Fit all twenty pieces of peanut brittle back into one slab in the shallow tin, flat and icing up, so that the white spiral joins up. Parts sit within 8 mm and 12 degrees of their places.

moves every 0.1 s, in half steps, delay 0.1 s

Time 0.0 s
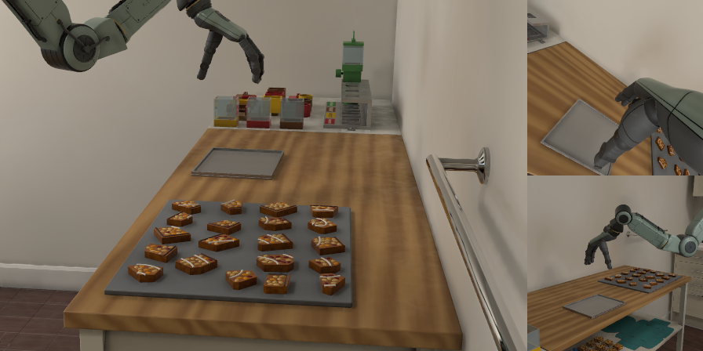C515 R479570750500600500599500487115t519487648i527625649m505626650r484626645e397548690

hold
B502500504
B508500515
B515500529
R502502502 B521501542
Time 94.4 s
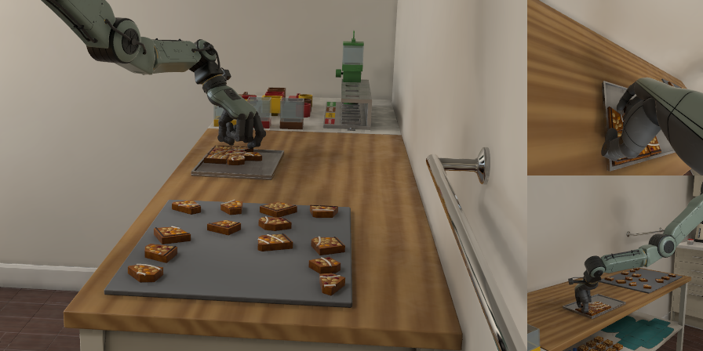C515 R485621773500600500580500440028t522524629i522589631m508552588r486548579e415546715

R502472488500498500500
R504470471500494500500i500501500
R506482451500490500500
R506492439500488500500
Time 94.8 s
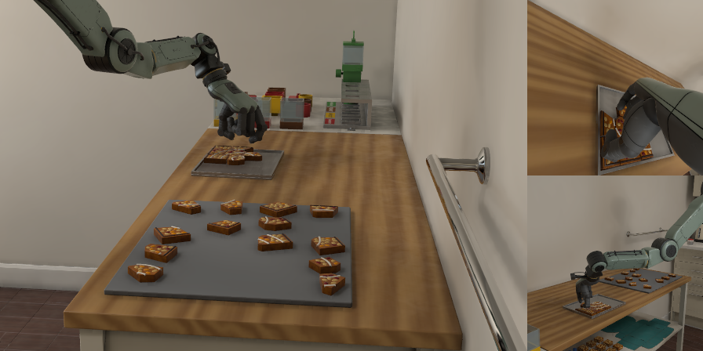C515 R486616768500600500582500443031t522522630i522590631m508552589r486548579e414551711

R509496430500488500500
R512498420500484500500
R512500410500482500500
R513502397498480500500
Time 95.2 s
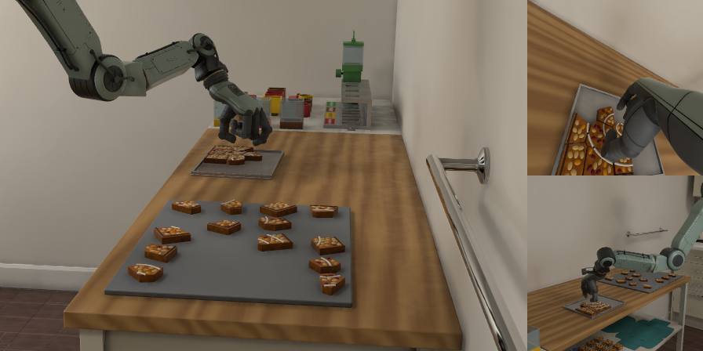C515 R488615752500600501588500453031t522522630i522590631m508552589r486548579e409564695

R513502387498476500500
R514502379500476500500
R516500373500476500500
R517500371500474498500
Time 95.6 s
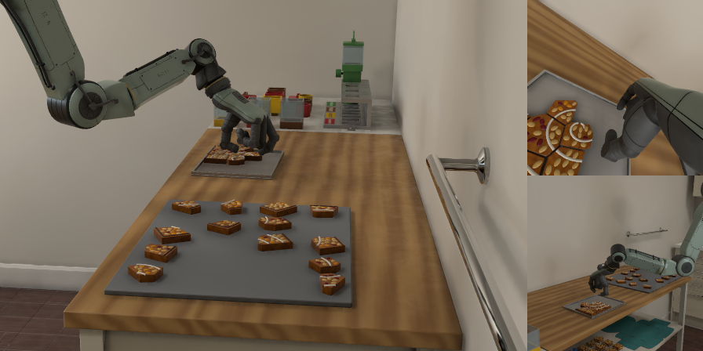C515 R491615727500600500595501469031t522522630i522590631m508552589r486548579e402575675

R517502371500474498500
R516502373498474500500
R516500375498474500500
R516500379498476500500
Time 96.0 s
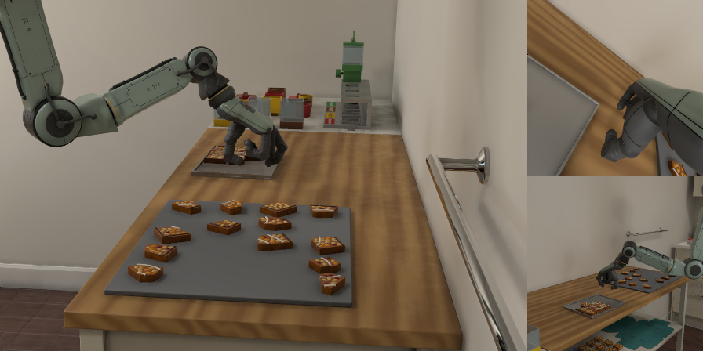C515 R496615695500600501600500492031t522522630i522590631m508552589r486548579e392581656

R515500383498478498500
R514500389500478498500
R514500389500478500500
R516502389498478500500
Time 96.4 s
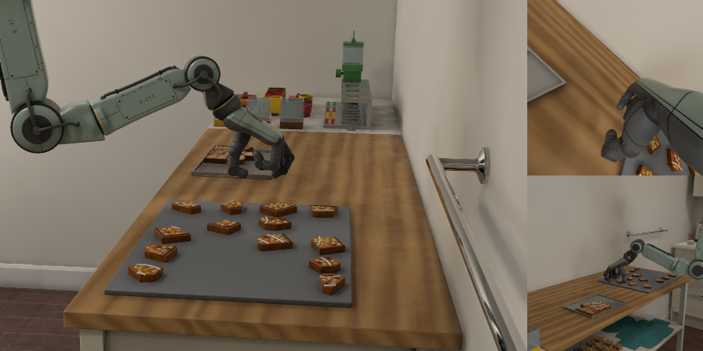C515 R499615673500600501600500507031t522522630i522590631m508552589r486548579e388582650

R515502387498478500500
R515500385498476500500
R516498379498476498500
R516500375498476500500
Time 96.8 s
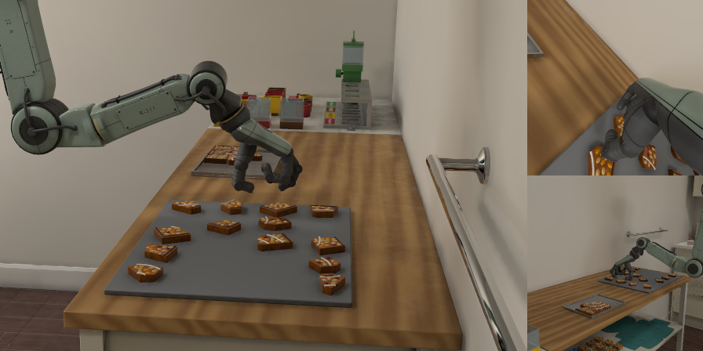C515 R503615647500600501597500525031t522522630i522590631m508552589r486548579e392581646

R515500385498476500500
R514502405500480500500
R509504432498486500500
R504506457498492500500
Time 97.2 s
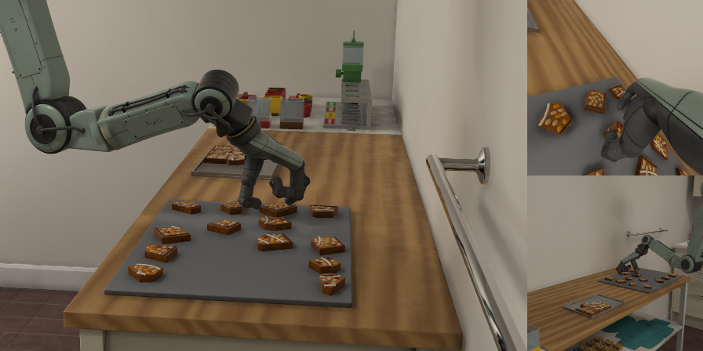C515 R506616624500600501591499540031t522522630i522590631m508552589r486548579e401579638

R503506477498496500500
hold
hold
hold
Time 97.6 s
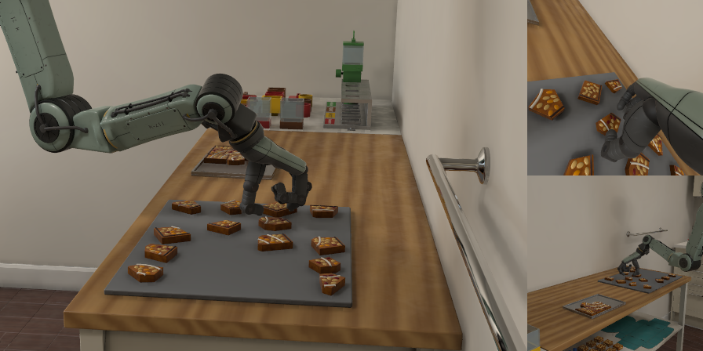C515 R507616619500600500590500543031t522522630i522590631m508552589r486548579e404578635

R500500500
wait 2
R498502500
R498510500
R498516500
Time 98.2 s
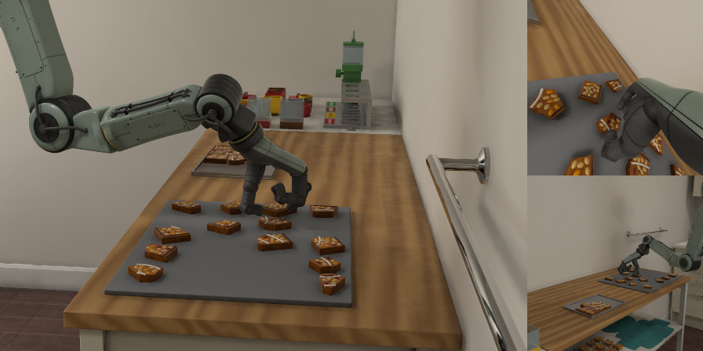C515 R506617619500600500590500543031t522522630i522590631m508552589r486548579e404578635

R498518500
R498516500
R500510500
hold
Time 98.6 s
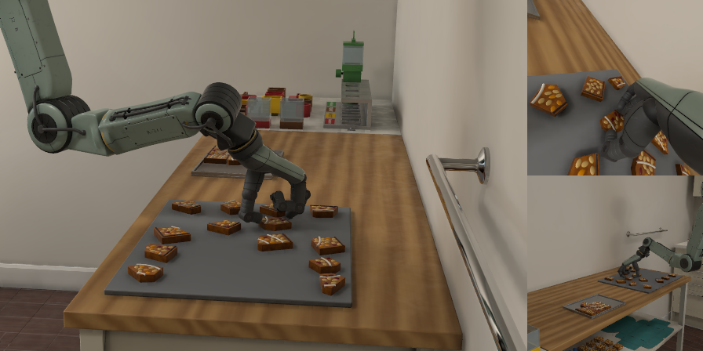C515 R506621619500600500590500543031t522522630i522590631m508552589r486548579e403578635

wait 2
Rt500504499i500497499
Rt500505499i500495499
hold
Ri501495500
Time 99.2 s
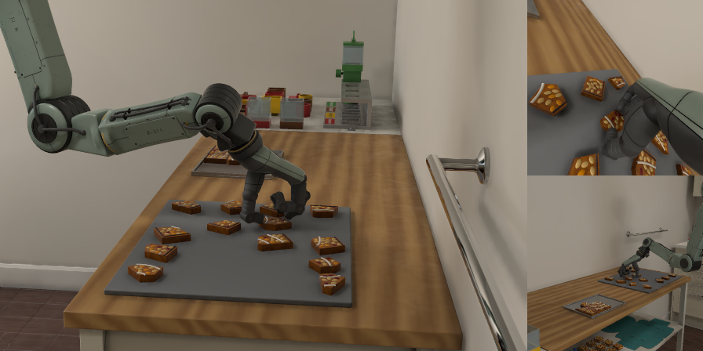C515 R506621619500600500590500543026t522525629i522587630m508552589r486548579e403578635

Rt500499500i500498499
Rt500502500i501496499m500500497r500500497
Rt501505499i501495498m500500496r500500496
hold
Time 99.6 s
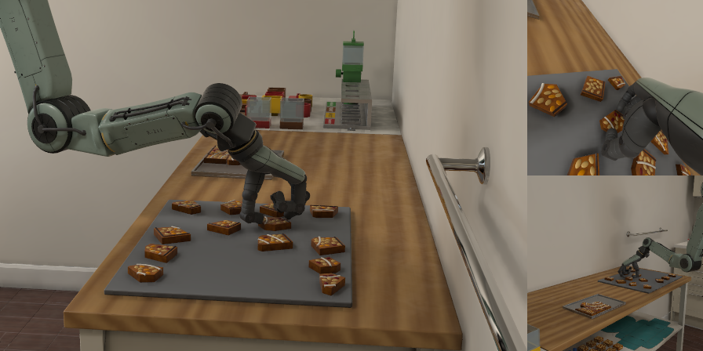C515 R506621619500600500590500543026t522524630i523586630m508552587r486548577e403578635

R500496500t501507497i501493498m500500496r500500497
R500488500m500500496r500500497
R499478508500498500500m500500496r500500497
R499470520500496500500m500500496r500501497
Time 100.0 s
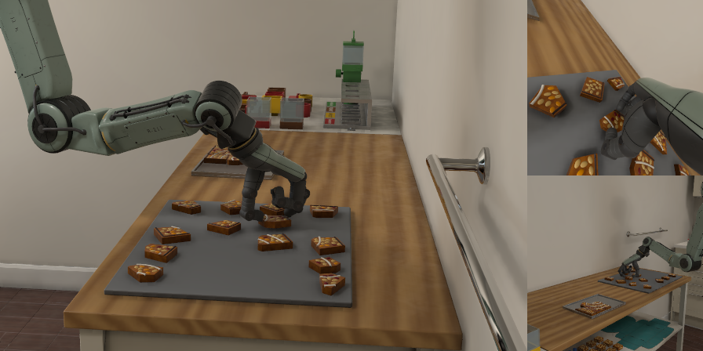C515 R506619620500600500590500543026t523525629i522587631m508553582r486548574e403578635

R498470543500490500500m500500496r500501497
R495480571500486500500
R495492598500482500500m500501497r500501497
R495498616502478500500
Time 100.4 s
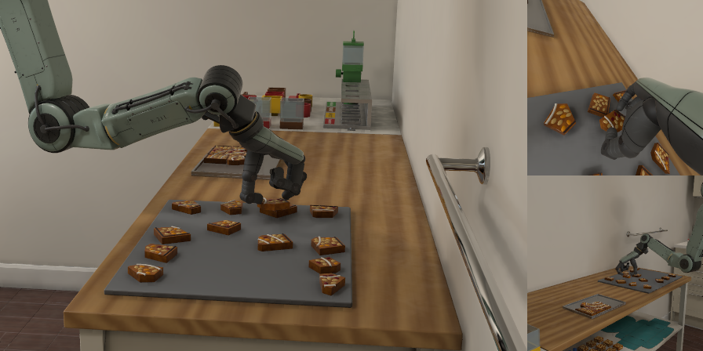C515 R505614635500600499585500552026t523525629i522587631m508553578r486550570e403579639

R492500624502476500500
R492500624500476500500m500501499r500502499
R494500622502476502500
R494500622502476502500
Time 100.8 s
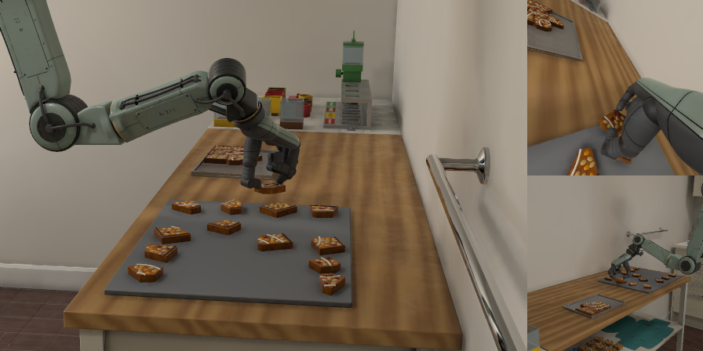C515 R504614659500600499576501565027t523525629i522587631m508554576r486551568e401579644

R494500624502476500500
R494500624502476500500
R494498624502476500500
R494498624502476500500
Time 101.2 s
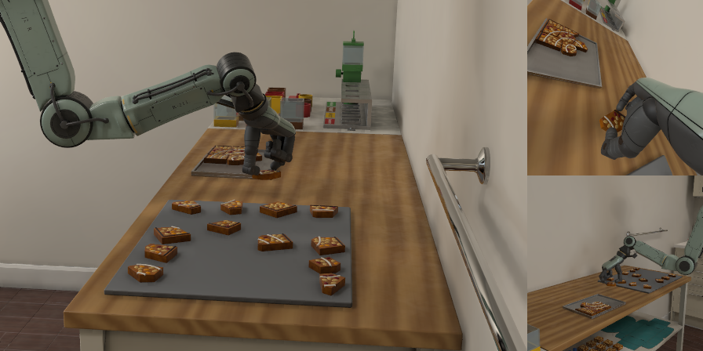C515 R502614686500600499562501578027t523525629i522587631m508554576r486552568e404579650

R494500624502476500500
R494500624502476500500
R494498624502476500500
R494498624502476500500
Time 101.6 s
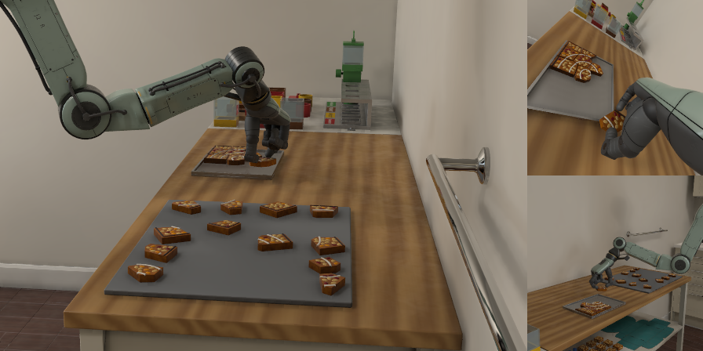C515 R500614713499600499547501588027t523525629i522587631m508554576r486552568e410576658

R494500624504476499500
R494500624504476499500
R496498624502476500500
R496498624502476498500
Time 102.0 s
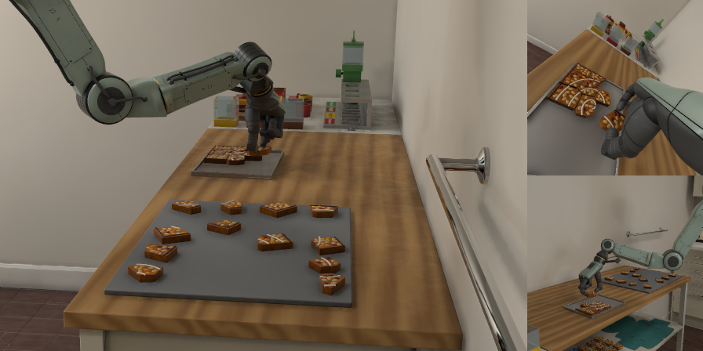C515 R498614744499600499527501596027t523525629i522587631m508554576r486552568e420569673

R495500614502480498500
R496502593502484500500
R499506567502488500500t499506498i501492497
R499512540502492500500
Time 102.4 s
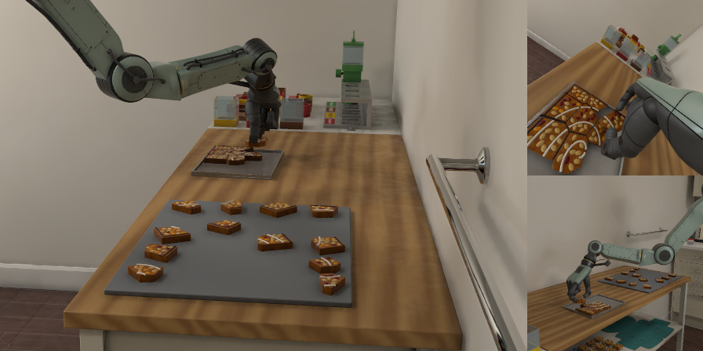C515 R496614764500600499515501599027t523525629i522587631m508554576r486552568e426562683

R501512520502496500500
hold
hold
R502500498
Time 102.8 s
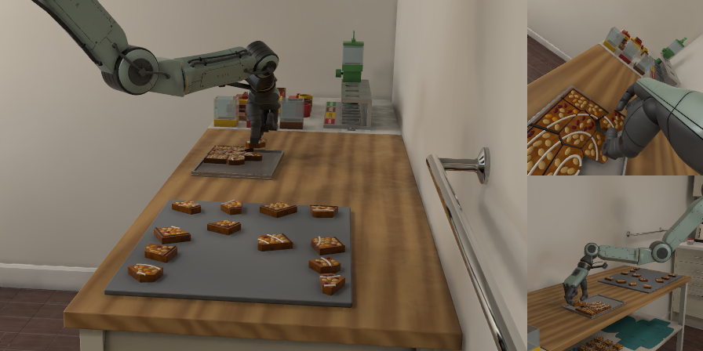C515 R496616768500600499513501599027t522525629i522587631m508554576r486552568e428559687

R502500498502500500500
hold
R500500500
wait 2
R498506500
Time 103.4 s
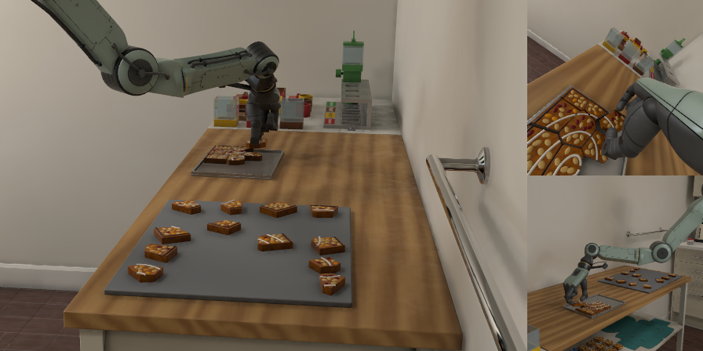C515 R496616768500600500513500599027t522525629i522587631m508554576r486552568e428559686

R498510500
R498512500
R500508500
R497508496
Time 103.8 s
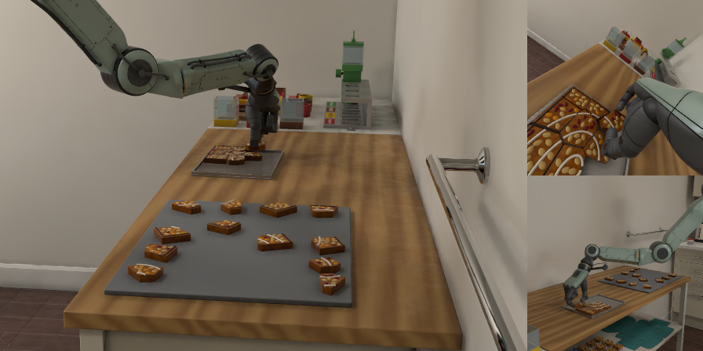C515 R496618768500600500513500599027t522525629i522587631m508554576r486552568e428559686

R495506495
R496510497
R496510501
R498508502
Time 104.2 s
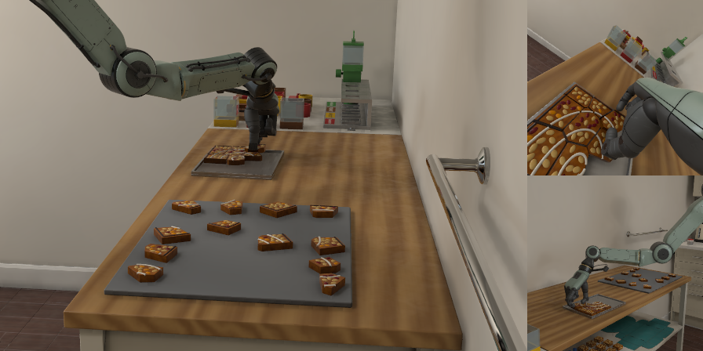C515 R495620767500600500513500599027t522525629i522587631m508554576r486552568e427560686

hold
hold
hold
Rt500503499i501496499
Rt500500499i500499500
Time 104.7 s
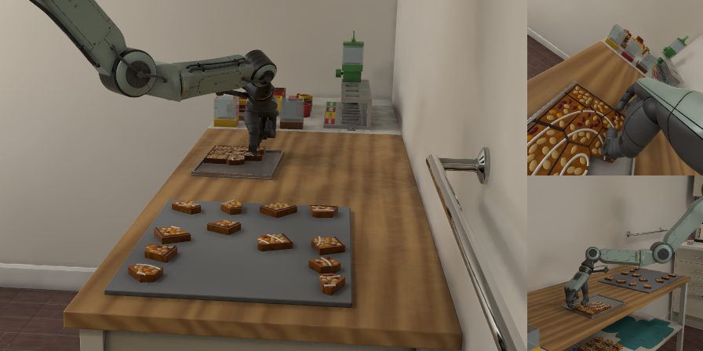C515 R495621768500600500513500599027t522525629i522587631m508554576r486552568e427560686

Rt500499500i500501500
hold
Rt500498501i500502500
Rt500499500m500499505r500498504
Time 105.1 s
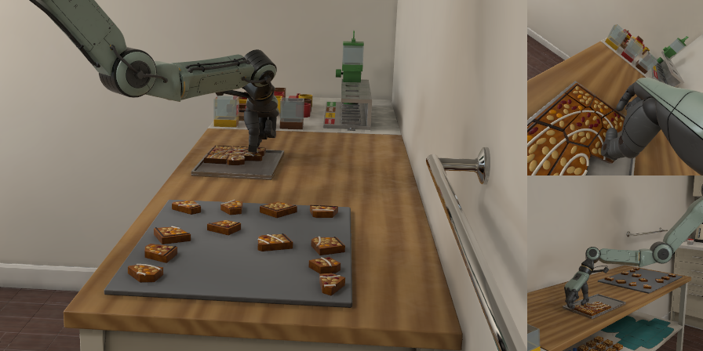C515 R495621768500600500513500599028t522524629i522588631m508554576r486552568e427560686

Rm500498509r500499506
Ri500501499m500498509r500499506
Rm500500507r500499506
Rm500500505r500498505
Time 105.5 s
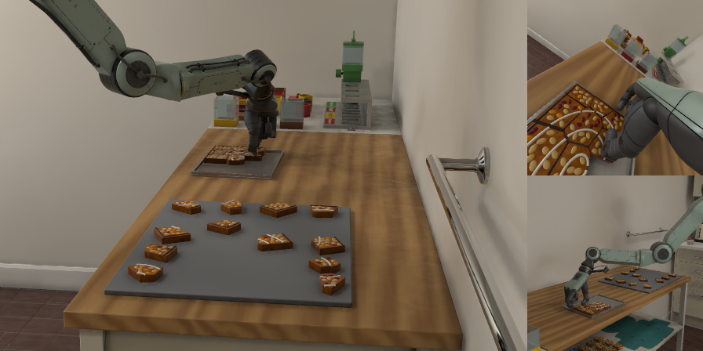C515 R495621768500600500513500599029t522523629i522589630m508552586r486550575e427560686

Rr500498505
R499490496m500500502
R500472488
R503468465500504500500
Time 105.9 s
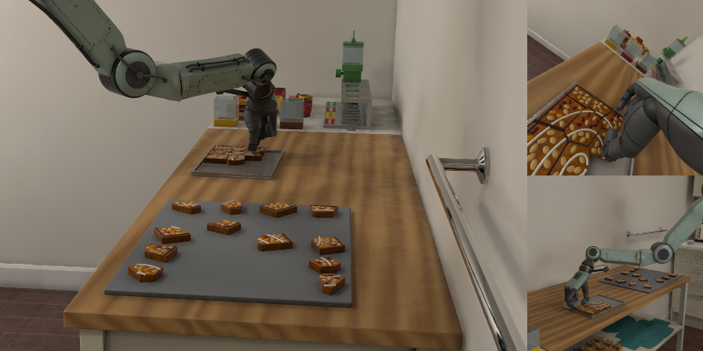C515 R495618766500600500513500599029t522523629i522590630m508552589r486548580e427560685

R510476434500508500500
R514490405498512500500
R518496389498514500500
R518500379500516500500
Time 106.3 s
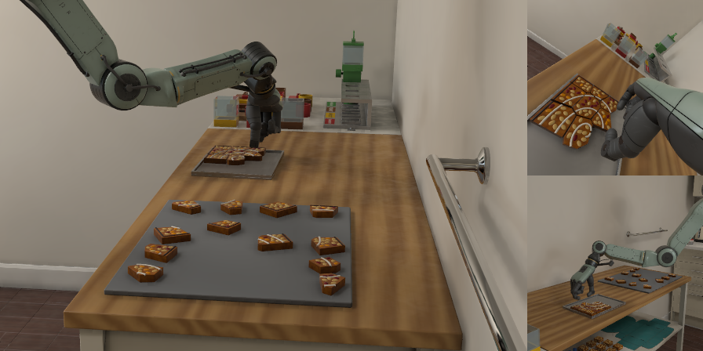C515 R498615748501600500521500598029t522523629i522590630m508553589r486548580e422567674

R518502375500516502500
R518502375498514502500
R518502375498514500500
R518502377498516500500
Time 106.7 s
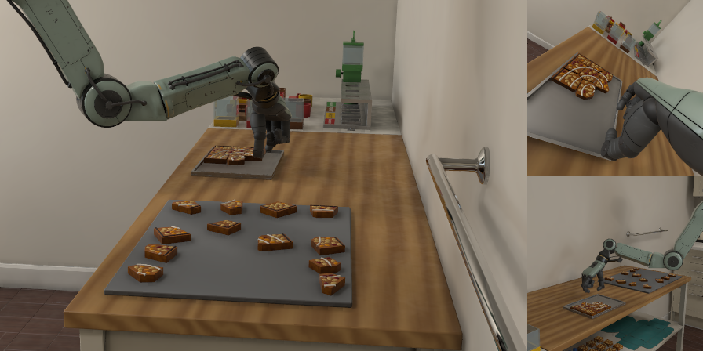C515 R502615724500600501531499595029t522523629i522590630m508553589r486548580e418572665

R518502377498516502500
R518502377498516502500
R520500374498516500500
R520502374498516500500
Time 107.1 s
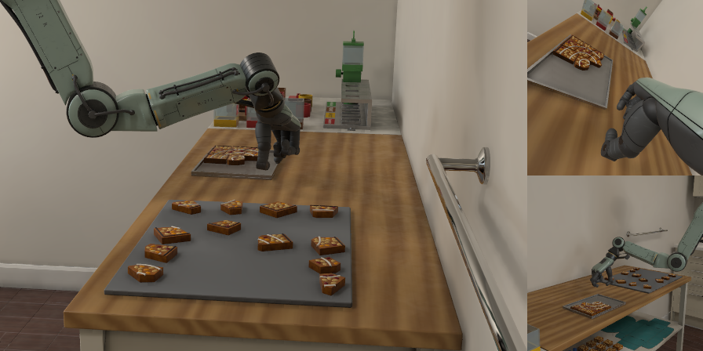C515 R506615697500600501542499591029t522523629i522590630m508553589r486548580e415574655

R518500377498516500500
R518500375498514500500
R520502374498514500500
R520502376498516500500
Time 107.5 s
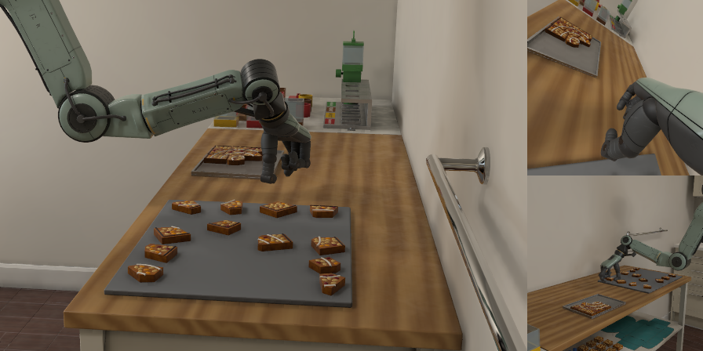C515 R511615669500600501553499585029t522523629i522590630m508553589r486548580e414575646

R518500377498516500500
R518500377498516500500
R518500377498516500500
R518500377498516500500
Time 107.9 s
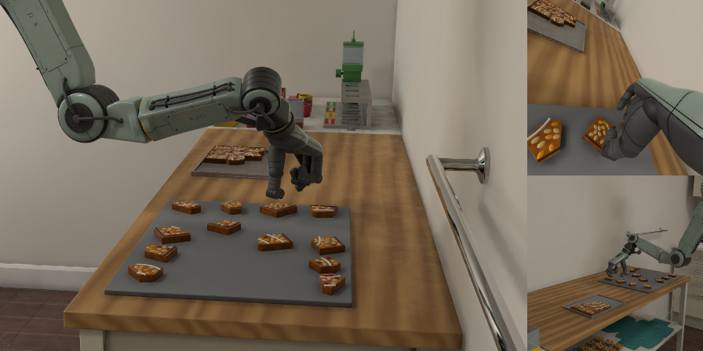C515 R515615642500600501563499578029t522523629i522590630m508553589r486548580e417573637

R518500377498516500500
R520500376498516500500
R518498379498516500500
R518498379498516500500
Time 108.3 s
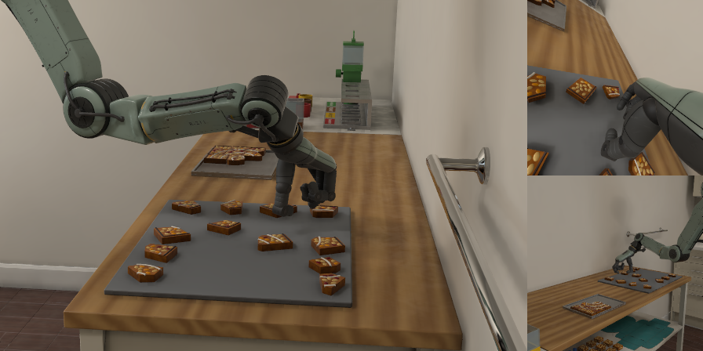C515 R520615611500600501573500569029t522523629i522590630m508553589r486548580e424567623

R518500379498514500500
R518500379498514500500
R518498377498516498500
R516498389498516498500
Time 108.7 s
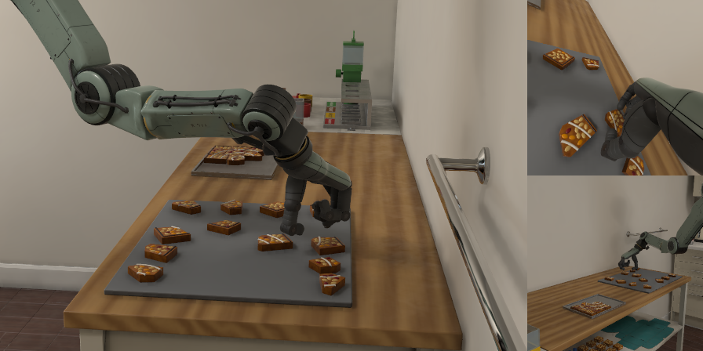C515 R524615584500600501580500560029t522523629i522590630m508553589r486548580e432557609

R514500407498512498500
R511504432498508500500
R506506457498506500500
R505506477
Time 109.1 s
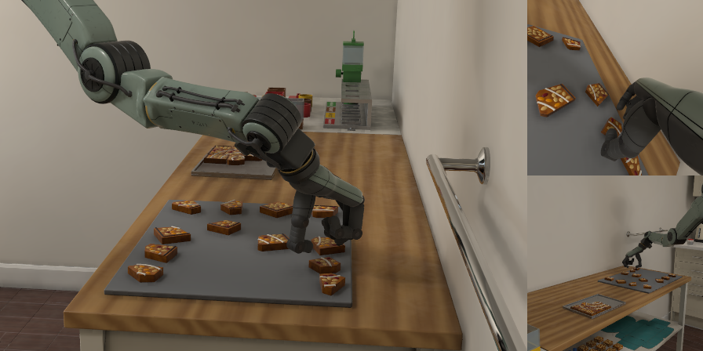C515 R526616568499600501584500554029t522523629i522590630m508553589r486548580e436548600

hold
R500500500
hold
hold
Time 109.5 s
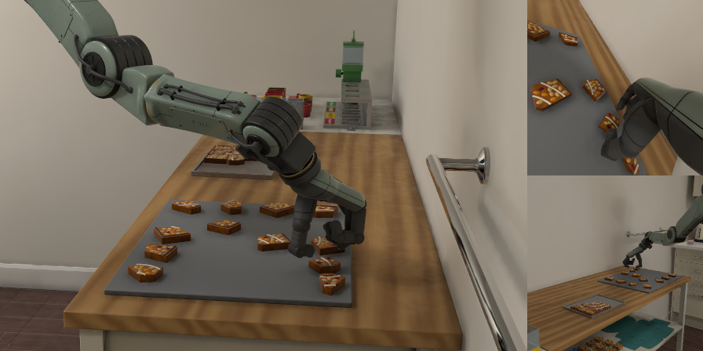C515 R527616566500600500584500554029t522523629i522590630m508553589r486548580e438545598

hold
hold
hold
R500500502
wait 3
R500508502t500503499i500497500
R498516502t500501500i500499500
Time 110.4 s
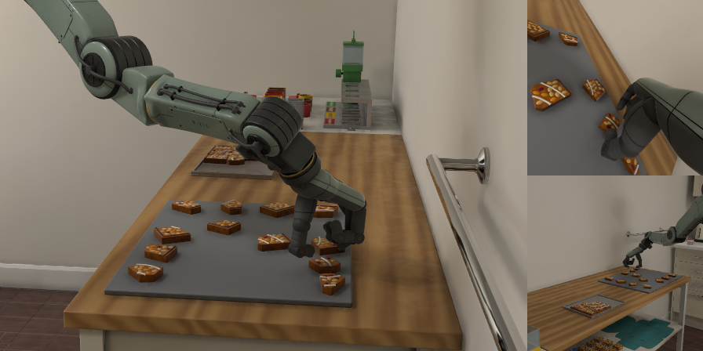C515 R527617567500600500584500554028t522523629i522589630m508553589r486548580e438545598

R500518502t500504499i500496499m500500498r500500498
R500516500t500502500i500498500m500500501r501500500
R500508500m500499500r500500499
R500502500m500500501r500500501
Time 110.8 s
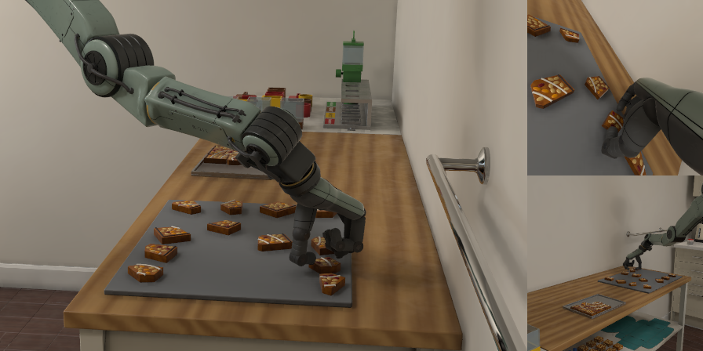C515 R527621567500600500584500554024t522526628i522586630m508552589r487548579e438544598

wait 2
Rt500503500i500497500
Rt500505500i500495500
hold
Rt500503500i501496500
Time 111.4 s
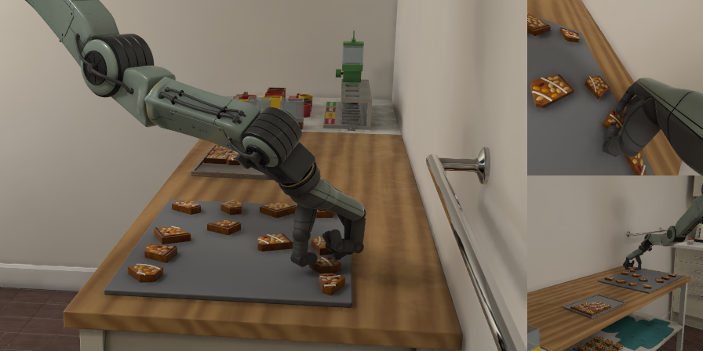C515 R527621567500600500584500554019t522530629i523583630m508552589r487548580e438544598

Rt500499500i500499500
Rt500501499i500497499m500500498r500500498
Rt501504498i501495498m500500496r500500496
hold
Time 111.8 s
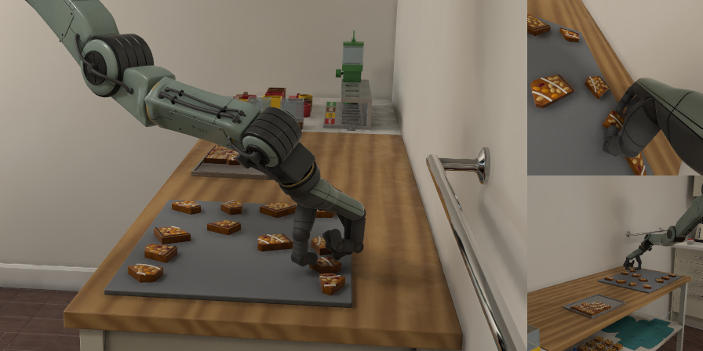C515 R527621567500600500584500554019t522529629i523582630m508553588r487548579e438544598

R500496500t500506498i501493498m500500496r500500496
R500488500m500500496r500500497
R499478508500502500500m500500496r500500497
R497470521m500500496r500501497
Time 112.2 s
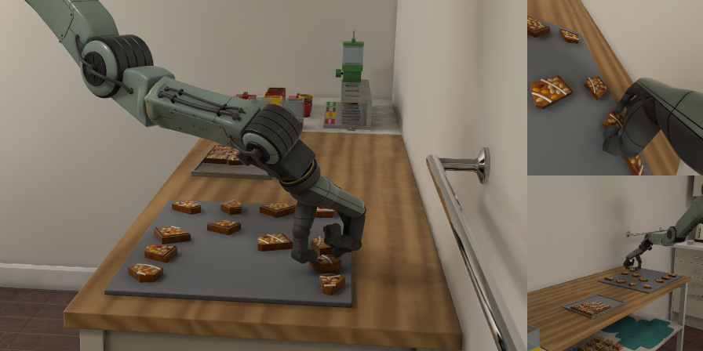C515 R527619567500600500585500553018t523530629i523582631m508553583r487548574e438545598

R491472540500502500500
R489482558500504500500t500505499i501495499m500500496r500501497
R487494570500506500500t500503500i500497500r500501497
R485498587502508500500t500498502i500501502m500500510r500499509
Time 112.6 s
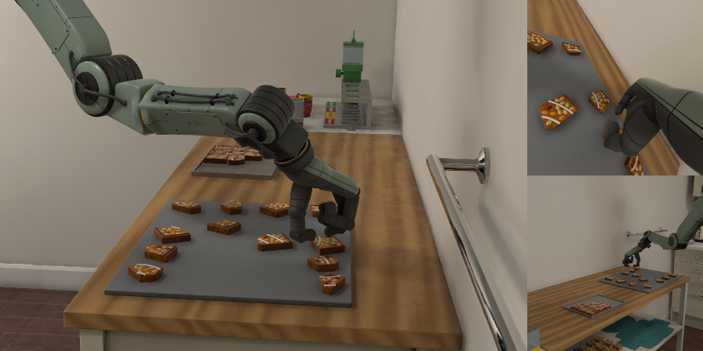C515 R525613579500600499586500551008t523536627i524574629m508553578r487550570e430557609

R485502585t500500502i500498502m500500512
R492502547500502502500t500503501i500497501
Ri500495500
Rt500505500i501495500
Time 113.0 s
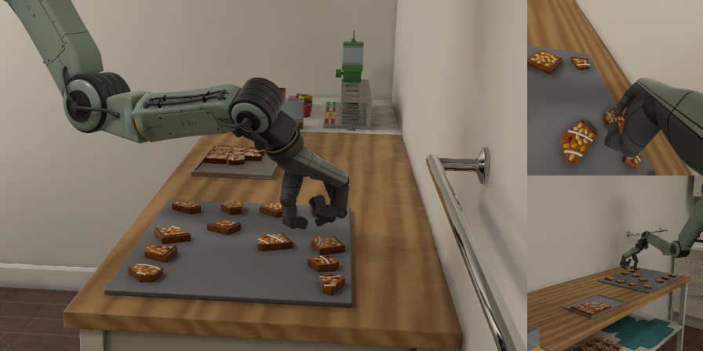C515 R523613590500600499588500548006t522537629i524572630m508552589r487548579e426564616

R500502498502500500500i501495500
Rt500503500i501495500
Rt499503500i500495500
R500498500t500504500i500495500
